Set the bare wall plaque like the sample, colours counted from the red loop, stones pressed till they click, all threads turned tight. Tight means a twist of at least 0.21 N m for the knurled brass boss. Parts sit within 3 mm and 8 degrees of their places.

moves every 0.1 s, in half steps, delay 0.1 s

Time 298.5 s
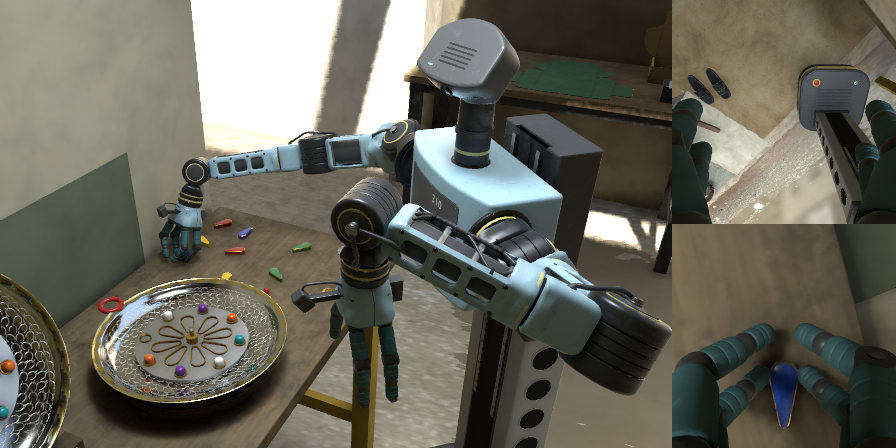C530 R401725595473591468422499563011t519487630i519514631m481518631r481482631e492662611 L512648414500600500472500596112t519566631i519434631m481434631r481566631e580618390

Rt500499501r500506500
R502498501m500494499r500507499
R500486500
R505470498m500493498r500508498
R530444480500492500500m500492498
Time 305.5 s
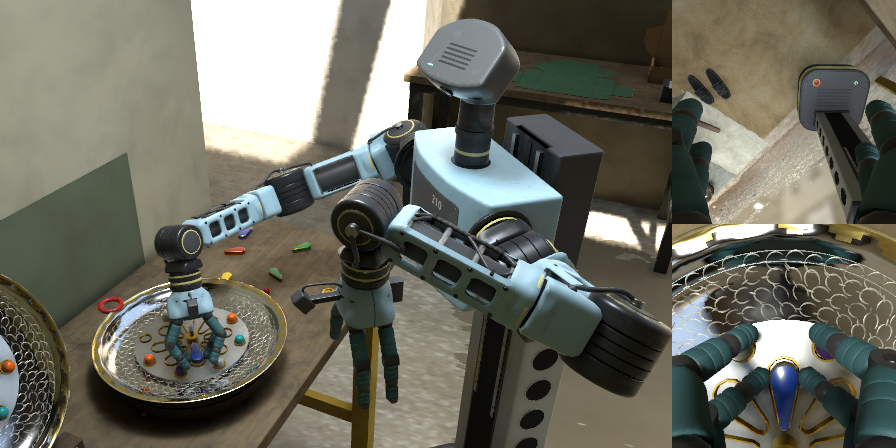C530 R438710483515590460406500465035t519474631i519526631m481519629r481482629e477665566 L512648414500600500472500596112t519566631i519434631m481434631r481566631e580618390

Rm500503501r500497501
Rm500504501r500496501
Rm500505501r500495501
Rr500495501
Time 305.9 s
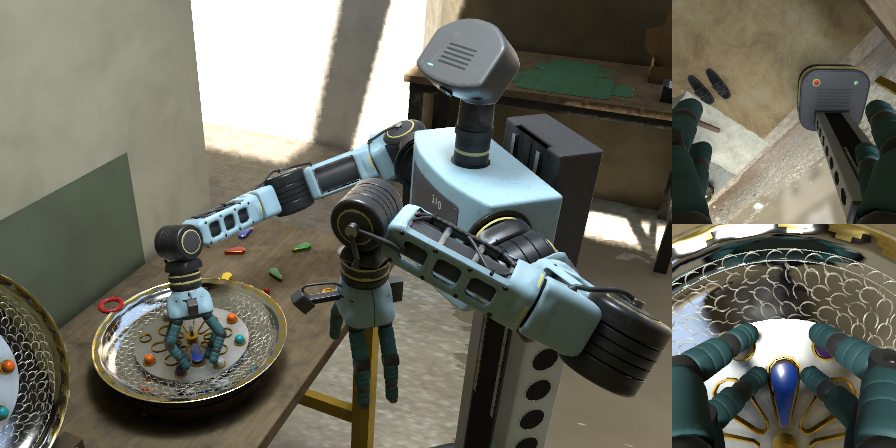C530 R438710483515590460406500465035t519474631i519526631m481522630r481479630e477665566 L512648414500600500472500596112t519566631i519434631m481434631r481566631e580618390

Rm500503501
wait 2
R503482503t500499500i500501500m500502500r500498500
R503466508
R510440532500498500500r500499500
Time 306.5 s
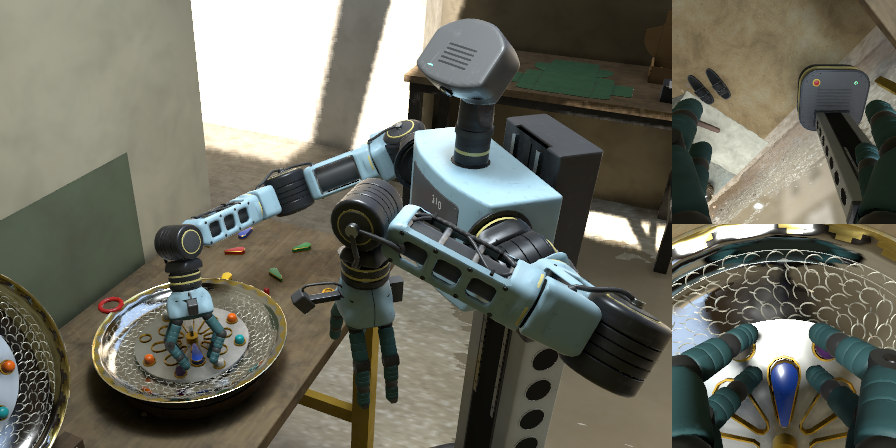C530 R438710483515590460406500465035t519474631i519526631m481525631r481475631e477664566 L512648414500600500472500596112t519566631i519434631m481434631r481566631e580618390

R518426561500496500500
R530426601500494500500e503484598
R538436633498492499500e513486625
R547456654499490497500
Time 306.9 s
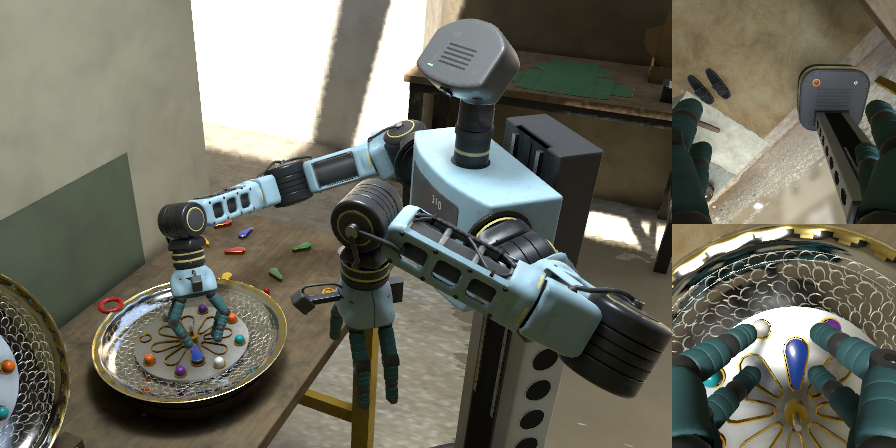C530 R440700491515590460407499464037t519473631i519526631m481527631r481473631e476662574 L512648414500600500472500596112t519566631i519434631m481434631r481566631e580618390

R551474664499488497500
R552488668499486497500
R551500670499486497500
R552510668499486497500
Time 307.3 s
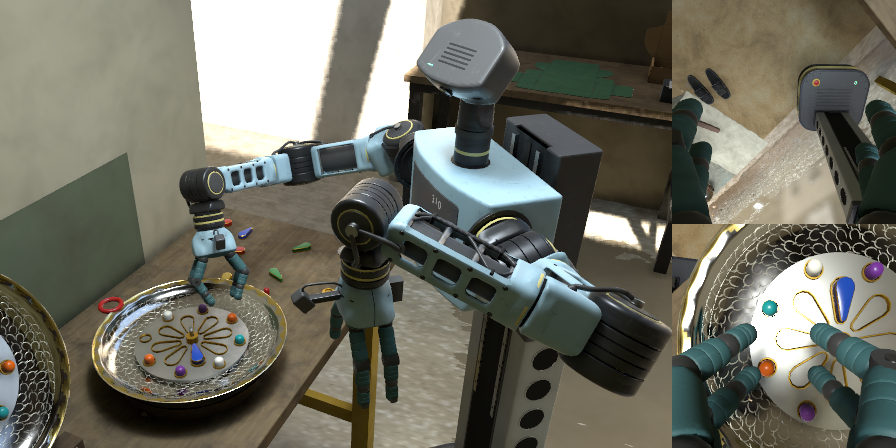C530 R447694515517590460409499459037t519473631i519526631m481527631r481473631e483661597 L512648414500600500472500596112t519566631i519434631m481434631r481566631e580618390

R552520668502486496500
R552530667502486496500
R552538667502486496500
R549548663499486497500
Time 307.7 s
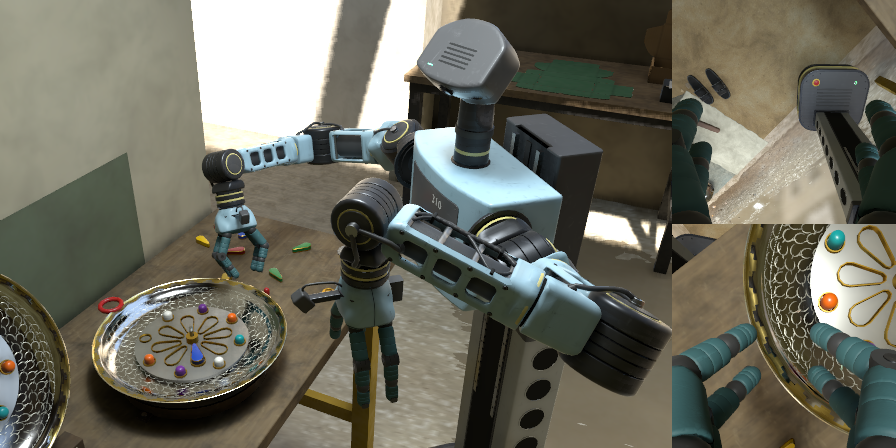C530 R455697541520590460412499453037t519473631i519526631m481527631r481473631e496657618 L512648414500600500472500596112t519566631i519434631m481434631r481566631e580618390

R549556659499486497500
R547568649501488498500
R542578634501490498500
R533576604501492498500
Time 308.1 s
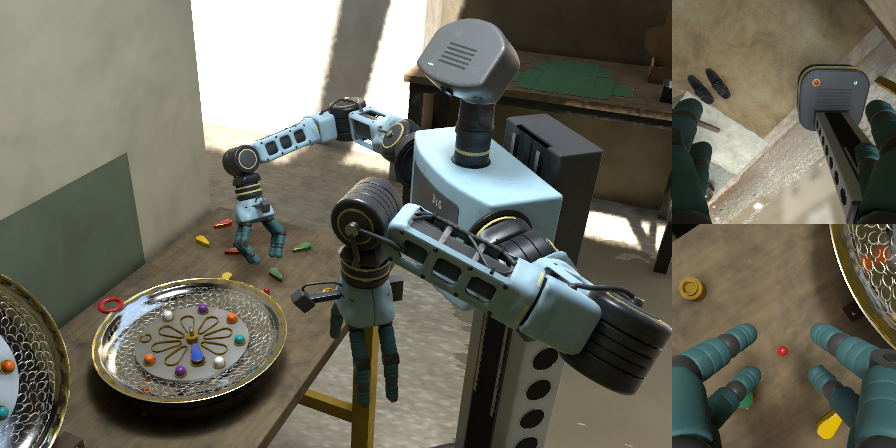C530 R462705566524589461415499447037t519473631i519526631m481527631r481473631e511645630 L512648414500600500472500596112t519566631i519434631m481434631r481566631e580618390

R522566572
R514544540502496501500
R507524520
hold
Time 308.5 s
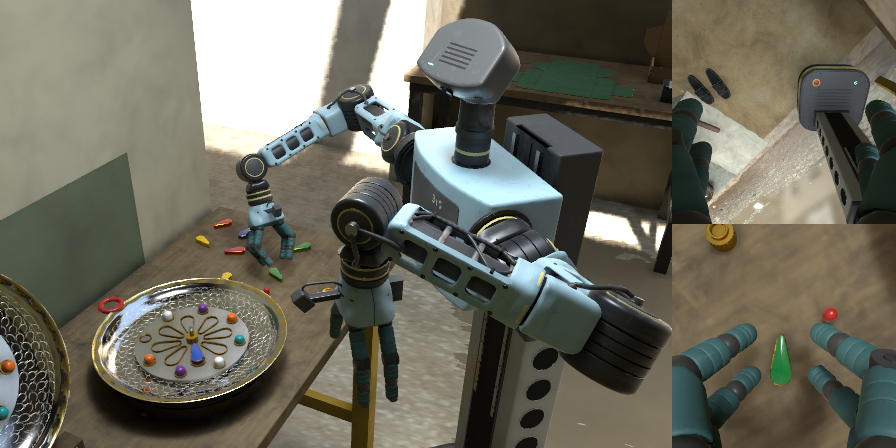C530 R466716579526589461417500444037t519473631i519526631m481527631r481473631e516640632 L512648414500600500472500596112t519566631i519434631m481434631r481566631e580618390

hold
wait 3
R503500499
R502500496
hold
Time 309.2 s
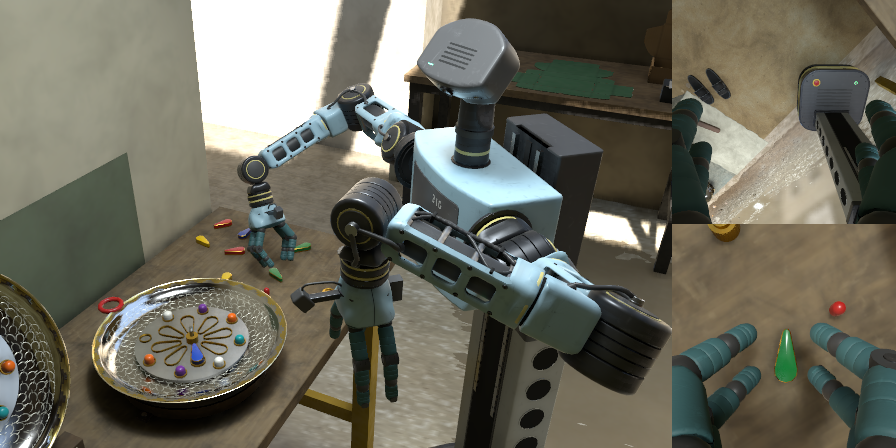C530 R466717580526589462418500443037t519473631i519526631m481527631r481473631e516640633 L512648414500600500472500596112t519566631i519434631m481434631r481566631e580618390

hold
R503498499
hold
hold
R500518500500502500500t500501500i500499500m500499500
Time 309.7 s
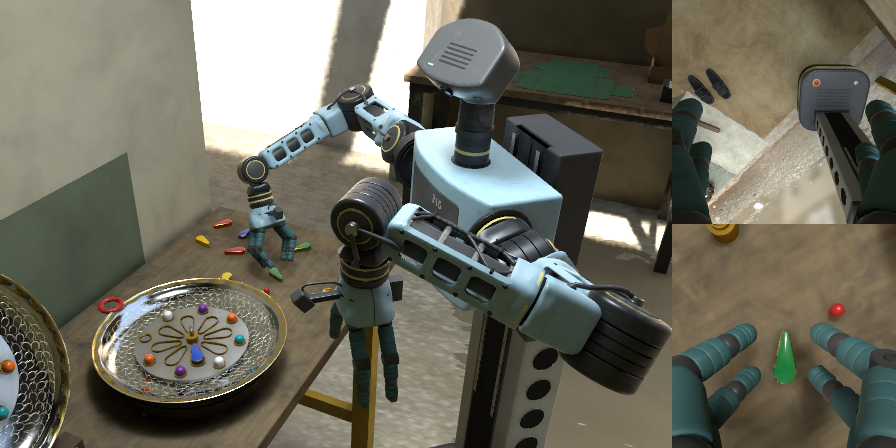C530 R466717580526589462418500443037t519473631i519526631m481527631r481473631e516640632 L512648414500600500472500596112t519566631i519434631m481434631r481566631e580618390

R499536502500504500500t500504499i500494499m500494499r500506499
R499542502t500503500i500497500m500497500r500503500
R499538502500504500500t500504499i500494499m500494499r500506499
R500524500t500499500i500500501m500500501r500499500
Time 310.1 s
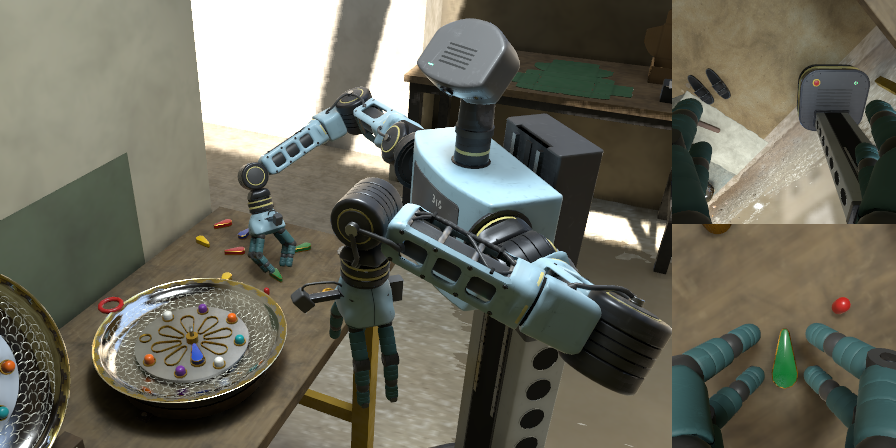C530 R466722580525589462417500445031t519476631i519523631m481523631r481477631e515642632 L512648414500600500472500596112t519566631i519434631m481434631r481566631e580618390

Rt500500501i500501500m500501500r500499500
Rt500499501
Rm500501500
R502500501
hold
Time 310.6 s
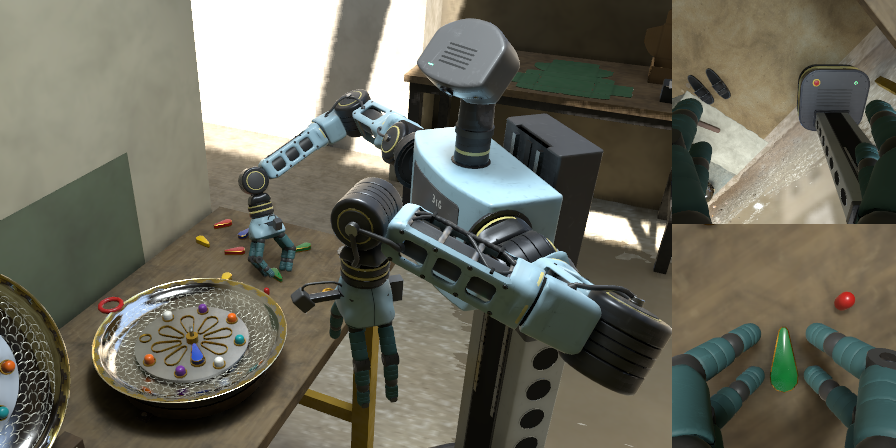C530 R466725580525589462416500445031t519476631i519523631m481524631r481476631e515644632 L512648414500600500472500596112t519566631i519434631m481434631r481566631e580618390

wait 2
R503502499t500506500i500495500m500495500r500505501
R503504499502498501500r500509501
Rt500506500m500495500r500504500
Rt500506500i500496500m500495500r500505500
Ri500496500m500499500r500501500
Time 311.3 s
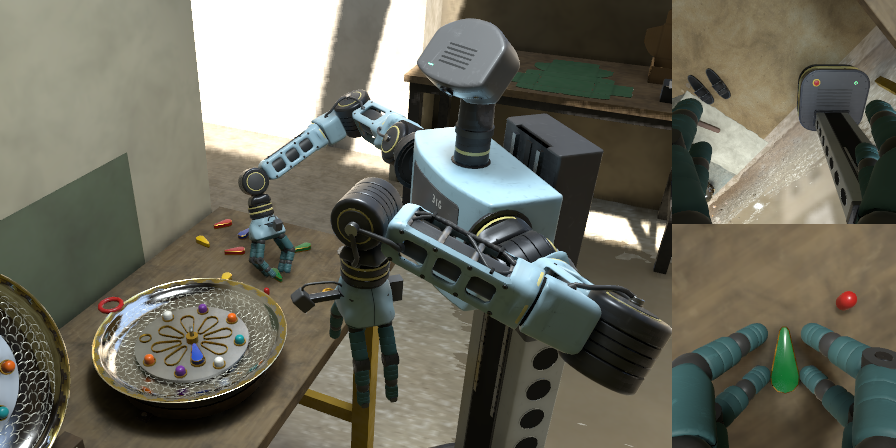C530 R466725580525589462417500445022t519482631i519519631m481520631r481482631e514644632 L512648414500600500472500596112t519566631i519434631m481434631r481566631e580618390

Rt500501500i500498500
Rt500503499i500496499m500494498r500506498
Rt500505497i500492497m500489496r500511496
Rt500509496i500488495m500484494r500516494
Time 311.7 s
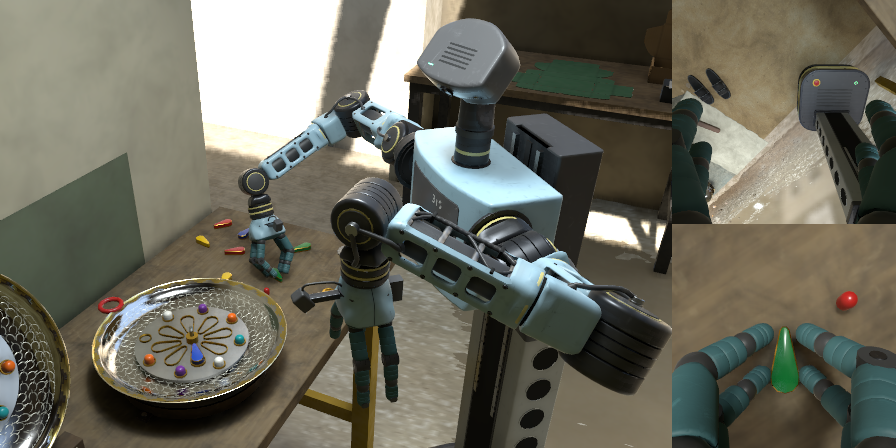C530 R466725580525589463417500445013t519486631i519516631m481519631r481482631e514644632 L512648414500600500472500596112t519566631i519434631m481434631r481566631e580618390

hold
R502496501t500504498
R502486501
R499468497500502500500t500498501i500502501m500490497r500511496
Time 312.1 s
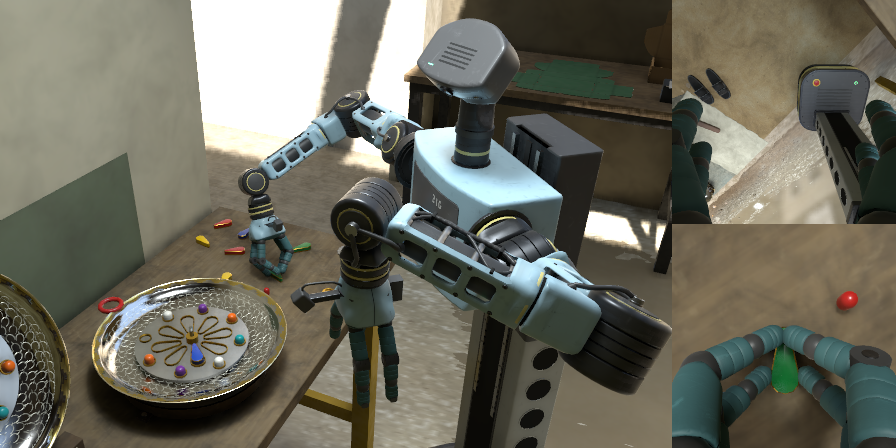C530 R466725580525589463417500445000t519493628i519507627m481518631r481483631e514644632 L512648414500600500472500596112t519566631i519434631m481434631r481566631e580618390

R491438479500512500500t500494503i500508503m500496499r500504499
R482410456500524500500
R469394422500538500500t500499500i500501501m500490497r500510497
R459392394500550500500t500505497i500493497m500485494r500515494
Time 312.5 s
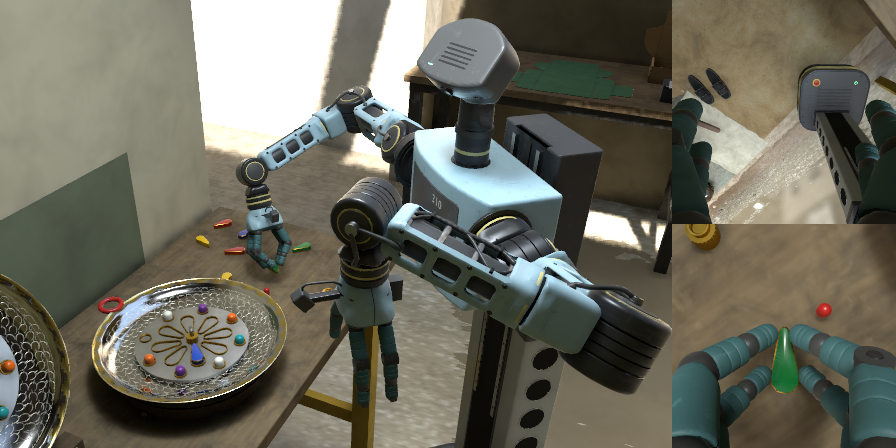C530 R464716576522589461413500451009t519488630i519513629m481519631r481483631e515641632 L512648414500600500472500596112t519566631i519434631m481434631r481566631e580618390

R449402373498558499500
R443414360497564501500e446548469
R438428351497568501500t500501500e428560453
R436442346499570502500t500501500e415566434
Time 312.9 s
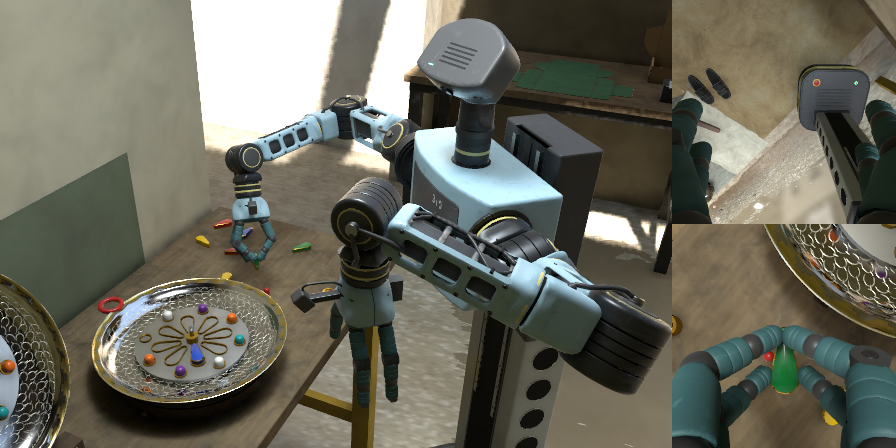C530 R456701557510590457402501480000t519492627i519507627m481518631r481483631e511645630 L512648414500600500472500596112t519566631i519434631m481434631r481566631e580618390

R434460341499570502500e405568415
R435478339497568501500e403564399
R437506344497564501500
R443532355497558501500
